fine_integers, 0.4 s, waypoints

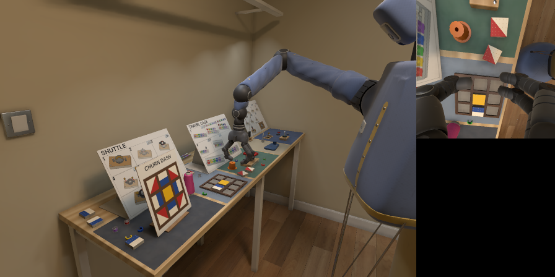R 638 -288 94, 1 1 -100, -96 27 -1, 49, tips 0 -36 160, 15 35 161, -15 35 161. Base. Camera 466 905 579, 26 -92 -29, -96 -27 0
63777,-28821,9436,-18906,24916,-35,4934,0,-3648,15980,1517,3537,16126,-1517,3535,16133,0,0,0

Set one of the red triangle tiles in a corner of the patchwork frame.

59027,-39037,6979,-19485,24578,-32,4937,0,-3636,15942,1517,3582,16120,-1517,3580,16127,8,15,6
